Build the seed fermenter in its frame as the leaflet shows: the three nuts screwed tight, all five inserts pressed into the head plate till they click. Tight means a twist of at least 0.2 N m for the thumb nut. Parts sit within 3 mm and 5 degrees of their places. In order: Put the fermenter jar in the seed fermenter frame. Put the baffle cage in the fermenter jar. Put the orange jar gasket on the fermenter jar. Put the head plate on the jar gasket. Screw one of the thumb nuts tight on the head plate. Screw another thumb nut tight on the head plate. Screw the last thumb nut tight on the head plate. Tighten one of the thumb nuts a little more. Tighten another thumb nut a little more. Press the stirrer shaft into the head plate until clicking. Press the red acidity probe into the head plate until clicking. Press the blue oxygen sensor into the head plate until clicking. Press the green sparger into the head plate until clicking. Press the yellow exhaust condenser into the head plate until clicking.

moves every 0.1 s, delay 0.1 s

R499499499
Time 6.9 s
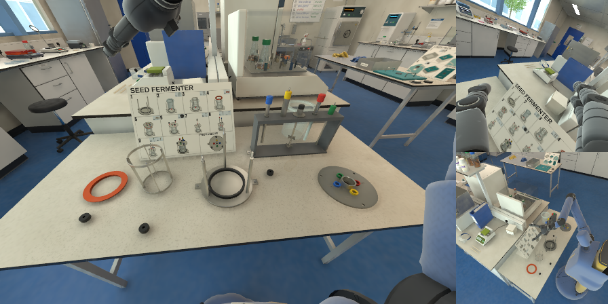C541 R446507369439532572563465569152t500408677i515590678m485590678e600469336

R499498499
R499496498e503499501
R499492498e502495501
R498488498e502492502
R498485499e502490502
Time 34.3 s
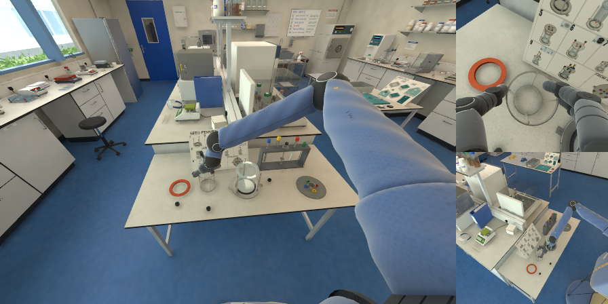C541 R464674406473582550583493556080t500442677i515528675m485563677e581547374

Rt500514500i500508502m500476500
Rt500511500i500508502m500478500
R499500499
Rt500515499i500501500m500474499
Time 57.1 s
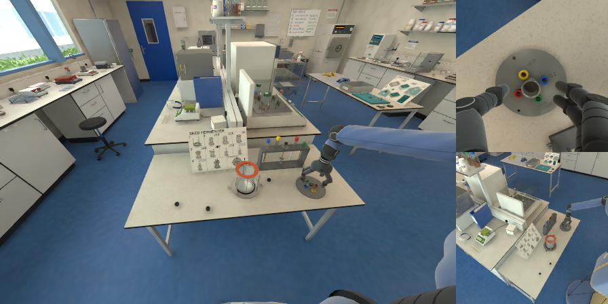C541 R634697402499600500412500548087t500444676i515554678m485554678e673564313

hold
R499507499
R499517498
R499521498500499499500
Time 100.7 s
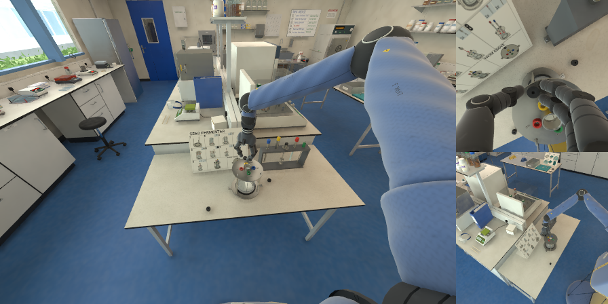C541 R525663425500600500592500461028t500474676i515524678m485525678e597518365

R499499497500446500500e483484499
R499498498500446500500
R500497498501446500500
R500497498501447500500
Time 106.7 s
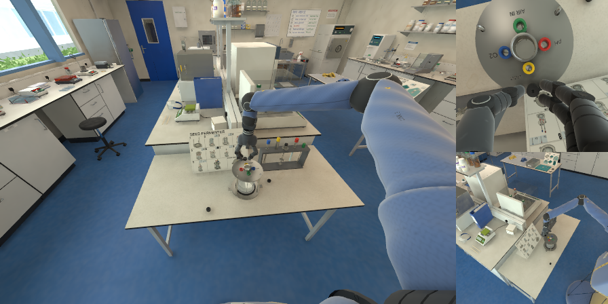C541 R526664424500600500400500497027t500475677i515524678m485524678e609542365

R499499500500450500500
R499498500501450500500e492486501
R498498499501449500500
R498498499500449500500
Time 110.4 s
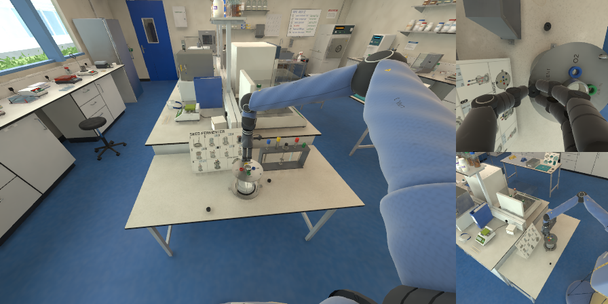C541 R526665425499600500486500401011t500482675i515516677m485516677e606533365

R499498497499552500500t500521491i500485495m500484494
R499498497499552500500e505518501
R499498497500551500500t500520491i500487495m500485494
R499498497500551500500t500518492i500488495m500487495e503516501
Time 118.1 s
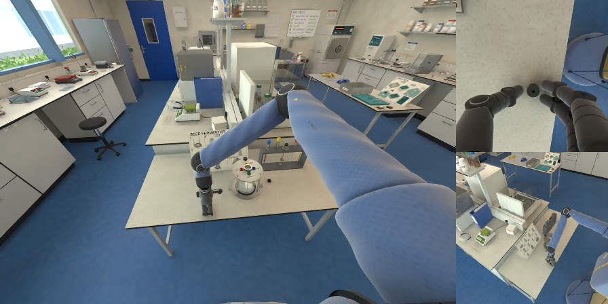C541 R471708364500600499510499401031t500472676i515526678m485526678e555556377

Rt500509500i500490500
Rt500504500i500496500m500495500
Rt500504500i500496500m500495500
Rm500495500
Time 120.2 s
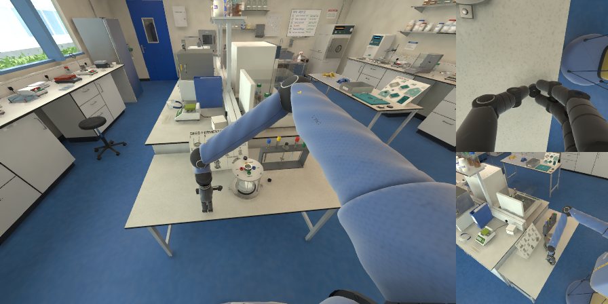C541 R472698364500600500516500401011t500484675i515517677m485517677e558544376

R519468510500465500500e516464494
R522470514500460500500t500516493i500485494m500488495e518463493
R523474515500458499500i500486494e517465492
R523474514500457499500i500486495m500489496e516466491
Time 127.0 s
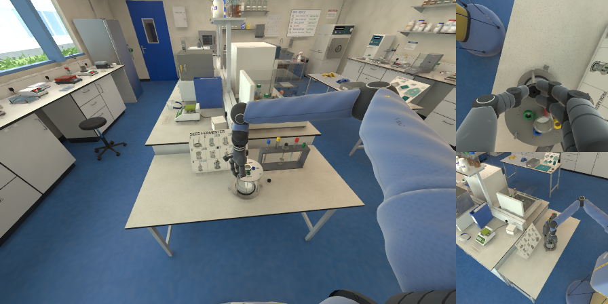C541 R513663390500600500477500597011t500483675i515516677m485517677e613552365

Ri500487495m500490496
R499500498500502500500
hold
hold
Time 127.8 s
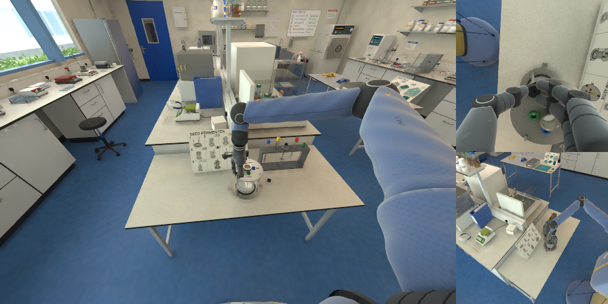C541 R512664390500600500477500597013t500481676i515517677m485517677e612550365

R499500500500471500500t500498500i500504500m500504500e499496500
R499500500500458500500t500496500i500505500m500506500
R499499499500451500500t500495500i500505501m500506501e498490500
R500499499500450500500t500495500
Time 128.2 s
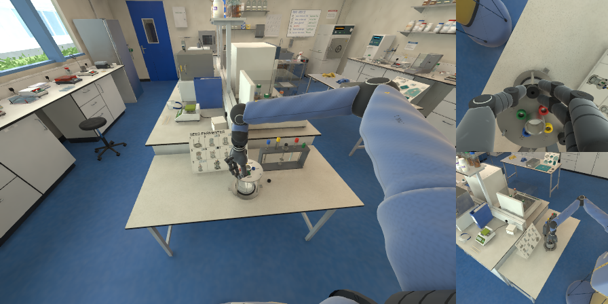C541 R513665390500600499430500572023t500477676i515522677m485523677e611547365

R500497500500449501500m500502501
R500498500500449500500t500499501i500502501e501491499
R500499500501450500500
R499498500501450500500i500501500
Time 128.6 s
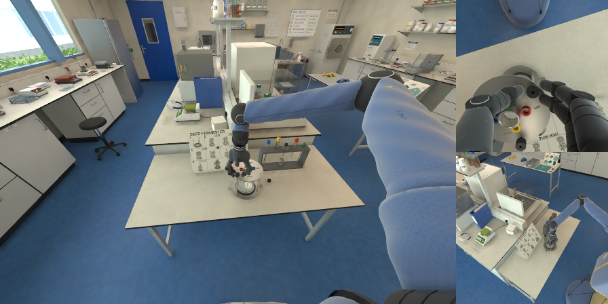C541 R513664391500600500400500506029t500473677i515525678m485525678e610542365

R499498499500450500500e498490500
R499498500500450500500
R499499500500449500500
R499499499500449500500e496491500
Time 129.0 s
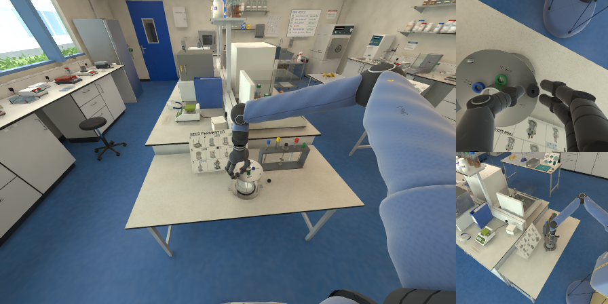C541 R513664391500600499422499438028t500474677i515525678m485525678e609539365

R498499500500450500500
R498498500501450500500e495488500
R498499499501450500500
R498498499500449500500
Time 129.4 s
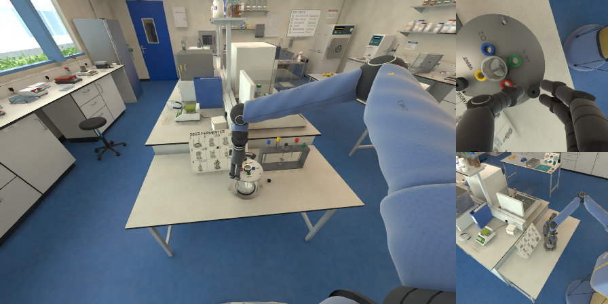C541 R512664392500600500484500401028t500474677i515525678m485525678e607533365

R499498499500450500500e494490500
R498498499500450500500
R498499498500449500500e493488500
R498498498500450501500
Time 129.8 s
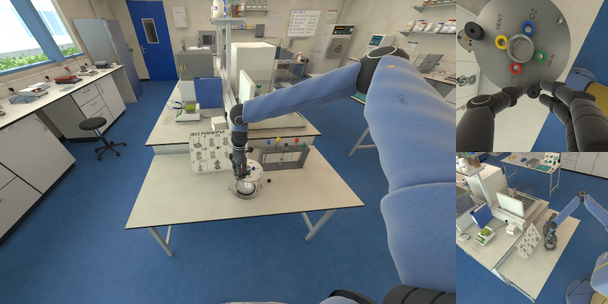C541 R512664391500600499554500416028t500474677i515525678m485525678e604528365

R499498498500449500500
R499499498500450500500e494488499
R499498499500450500500
R498498498500450501500
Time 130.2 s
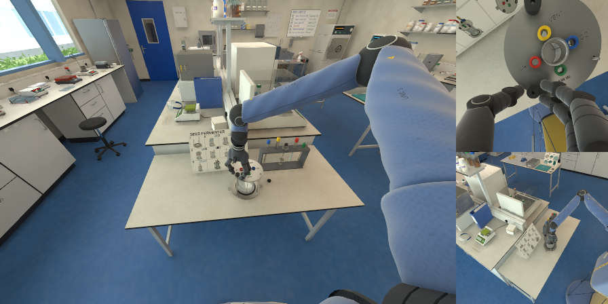C541 R512664391500600499596500474028t500474677i515525678m485525678e601522365

R499498498500449500500e493487499
R500499498501449500500
R499498498501450500500
R499498498500450500500e493486498
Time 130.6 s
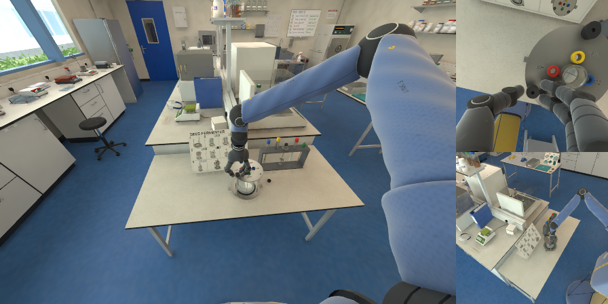C541 R512664391500600500593500537028t500474677i515525678m485525678e598518364

R500498498500450500500
R500499498500450500500
R500499498500456500500
R500499498500474500500e494493499
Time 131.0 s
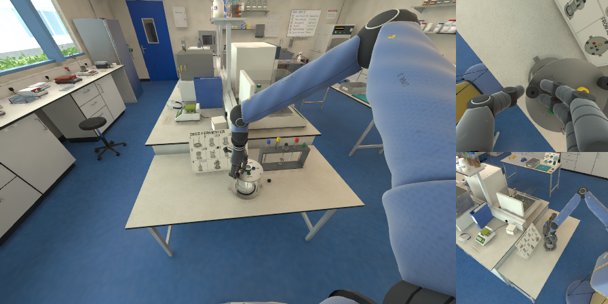C541 R512664391500600500539500592028t500474677i515525678m485525678e594511363

R499498499500491500500
R499498499
hold
R500499499500501500500t500506500i500495500m500495500
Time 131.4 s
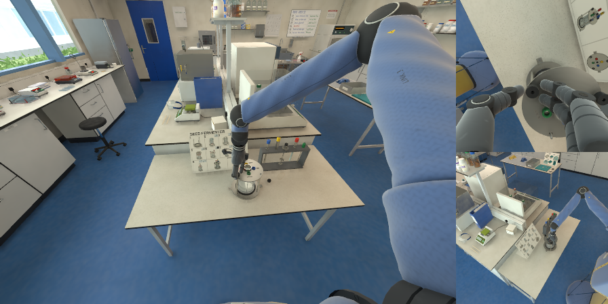C541 R512664391500600500531500595028t500474677i515525678m485525678e593509363

R499499499500504500500
R498499498500507500500t500506500m500495500
R498499498500511500500t500500499i500495500m500495500e511517503
R499499499500518500500t500504498i500498499m500498499e517525504
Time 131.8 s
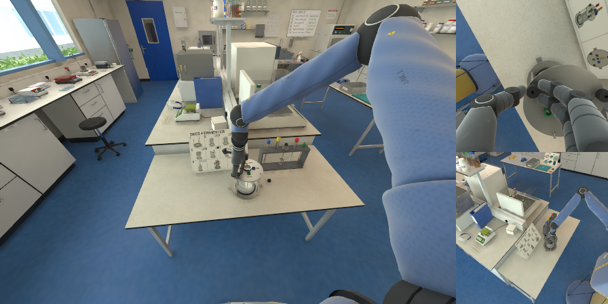C541 R512664390500600500540500592018t500479677i515520678m485520678e595512363

R499500500500532500500t500512495i500493497m500492497
R498499500500544500500t500520492i500488495m500487494
R498499500500549500500t500524489i500484494m500484493
R498498501500551499500
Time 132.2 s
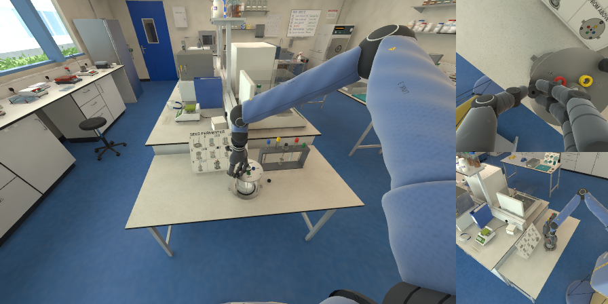C541 R512664390499600499583501556011t500482675i515516676m485516677e600521364

R499498501500551499500t500523490m500484494e506515502
R499498501500551500500t500522490
R499498500501551500500t500521490m500485494e507514501
R500499500500550500500t500520491i500486495m500485494
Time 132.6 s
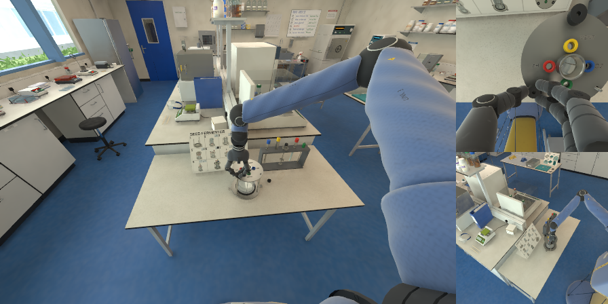C541 R512664391499600499599501485010t500483675i515516677m485517677e603526365

R500499500500550500500t500518492i500487495m500486495
R500498499500550499500i500488495m500487495e506514501
R500499499500550499500t500517492
R500499499500550500500t500517493i500489496m500488496e506512500
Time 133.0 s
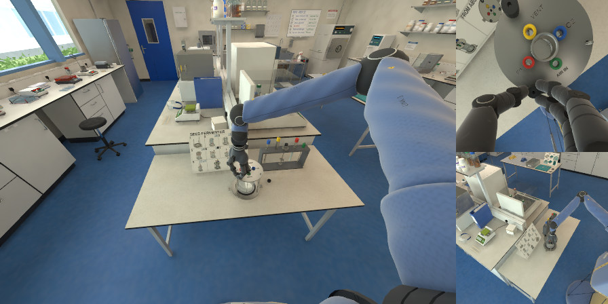C541 R512664391500600500564500423011t500483675i515516677m485516677e606532365

R500498499500551500500e505509500
R500499498500549500500e502504500
R500499498500547500500t500516493i500490496
R499499498500547500500m500489495
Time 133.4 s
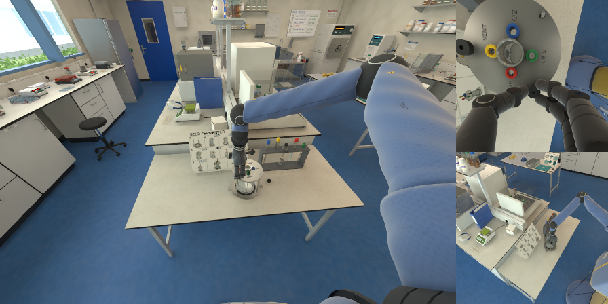C541 R512664392499600500498500400011t500483676i515516677m485516677e607534365

R499499498500549500500t500515494m500490496e505512500
R499499497500550500500i500491497
R499499497500550499500
R498499497499550500500e505513500
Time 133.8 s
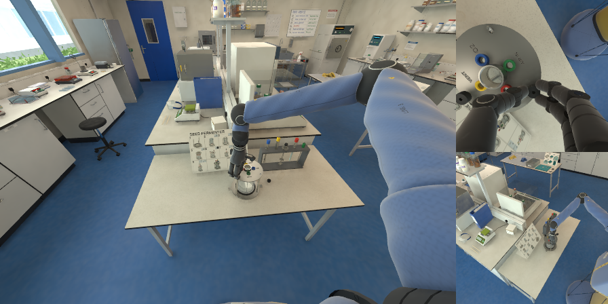C541 R513664391500600500433500426011t500482676i515516677m485516677e609539365

R498499497499550500500
R498499497500551500500
R498499497500551500500e502511500
R497499497500550500500t500514494i500492497m500491497
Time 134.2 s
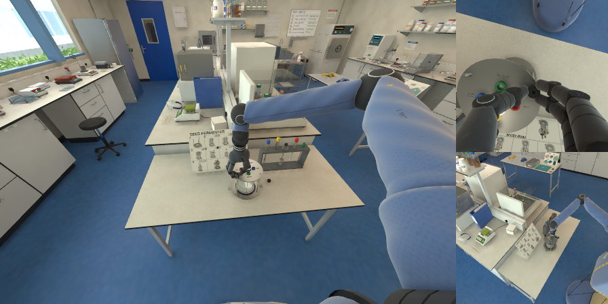C541 R513664391500600500400499490011t500482676i515516677m485516677e611543365

R497499497500550500500
R497499498500550500500e503514500
R496499498500550500500
R496499498500550500500e502510500
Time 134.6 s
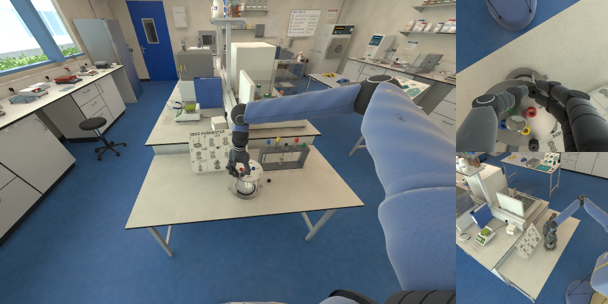C541 R513665390500600500419500559011t500482676i515516677m485517677e612548365

R496499498500550500500e501510500
R496499499500551500500e502510500
R496499499500544500500e502510500
R497499499500526500500
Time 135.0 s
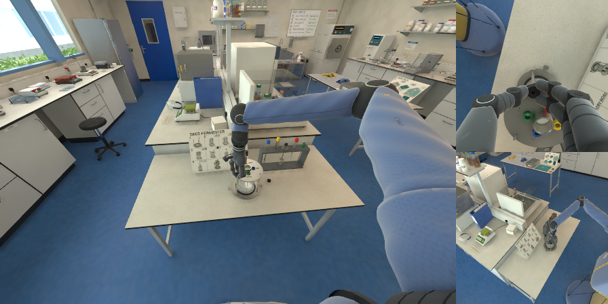C541 R512664390500600500477500597011t500482676i515516677m485517677e612551365

hold
hold
R497498500500496500500t500513495i500493498m500492497e501495500
R498497500500493500500t500506498i500497499m500496499e499490500
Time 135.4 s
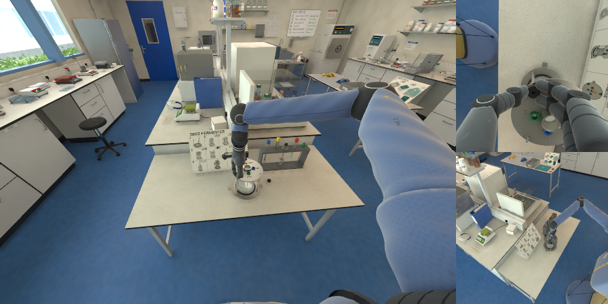C541 R512664390500600499483501599011t500482676i515516677m485517677e612551365

R498496500500489500500t500499500i500501500m500501500
R498496500500484500500t500498500i500502500m500502500
R498497500500471500500t500498500i500503500m500503500e500494500
R499497500501457500500t500497499i500504500m500504500
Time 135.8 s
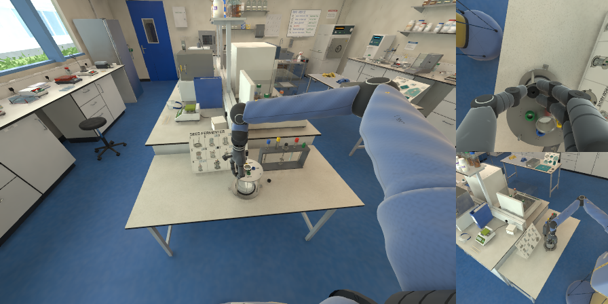C541 R512664390500600499459501591017t500479677i515518677m485519677e611548365

R500498500501450500500t500496499i500505500m500506500e501490499
R500498500500449500500t500496499i500505500
R500499500500450500500t500496500i500504501e500490499
R499498500500450500500t500498501m500502501
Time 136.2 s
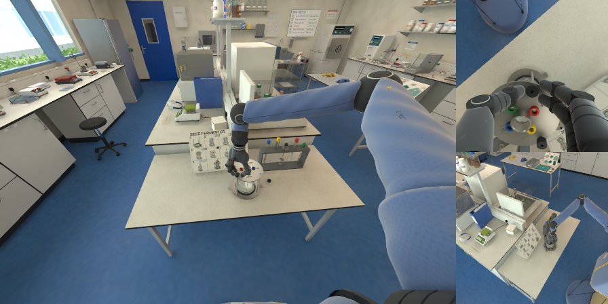C541 R512663391500600500409500541028t500474676i515524677m485524677e610543365

R500499499500449500500t500500501
R499498499500449500500e498492500
R499499500500450500500
R499498500500450500500e496489500
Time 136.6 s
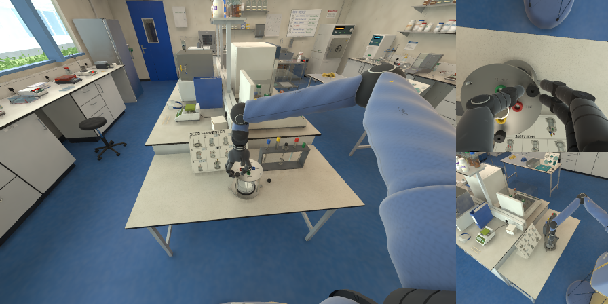C541 R512664391500600500405500470029t500473677i515525678m485525678e609539365

R499499499500449500500
R498498500500449500500e496489500
R498498500500450500500
R498499500500450500500e496489500
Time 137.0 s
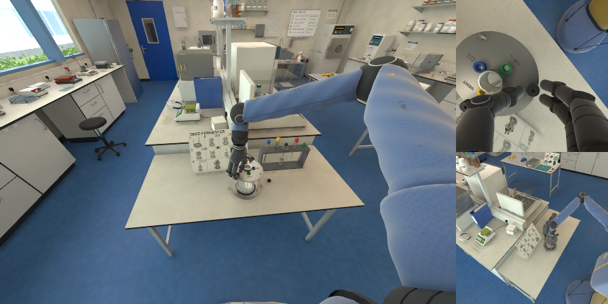C541 R512664392500600499450499413029t500474677i515525678m485525678e607534365

R499499499501450500500
R499498499501450500500
R498498498500449500500e494489500
R498498499500449500500
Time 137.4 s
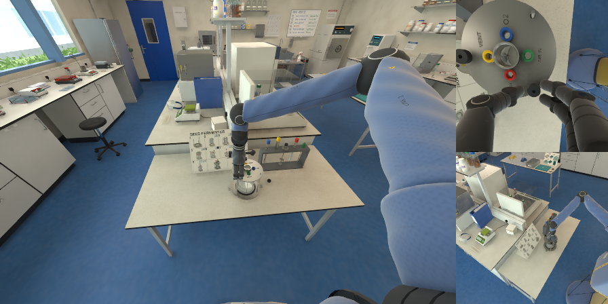C541 R512664392500600500521500402029t500474677i515525678m485525678e604529365

R498498499500450500500e495487499
R499499498500450500500
R498498498500450500500e494488499
R498498498500450500500
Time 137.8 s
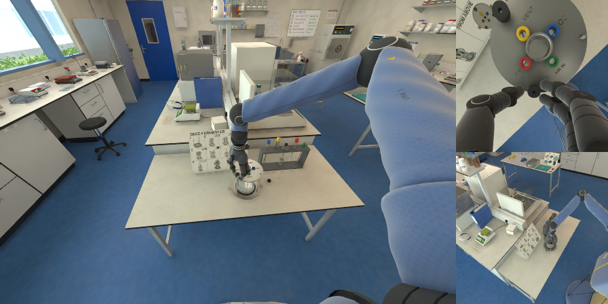C541 R512663392500600500581500441029t500474677i515525678m485525678e601523365

R499499498500450500500e493487499
R499498498500449500500
R499498498500449500500
R499498498500450501500e493488498
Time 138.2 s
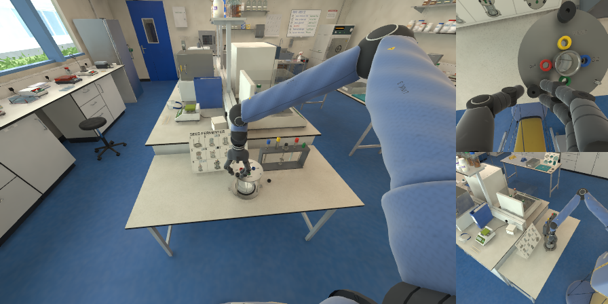C541 R512664391500600499599500511029t500474677i515525678m485525678e598517364

R500499498500450501500
R500499498500450500500
R500498498500450500500e489488499
R500498498500450500500
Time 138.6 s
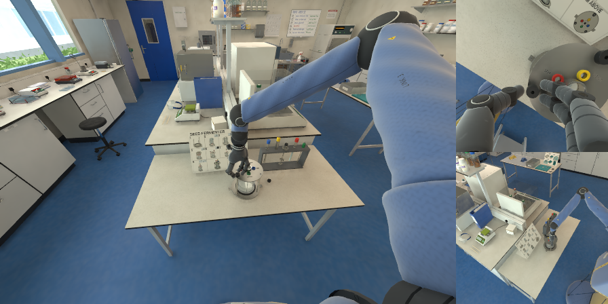C541 R512664391500600499567501574029t500474677i515525678m485525678e594511363

R500498499500456500500
R500498499500474500500
hold
hold
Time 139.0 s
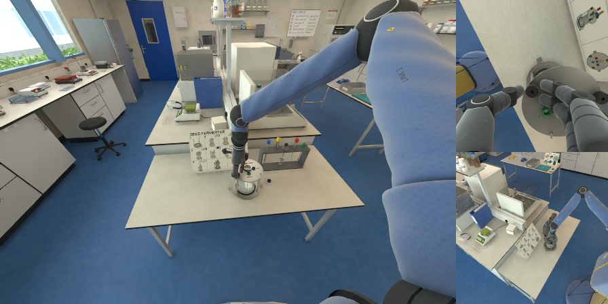C541 R512664391500600499531501595029t500474677i515525678m485525678e592508363

hold
R498500498500503500500t500505500i500495500m500494500
R498501497500506500500e508513503
R498501498501510500500t500505500i500495500m500494500e514521504
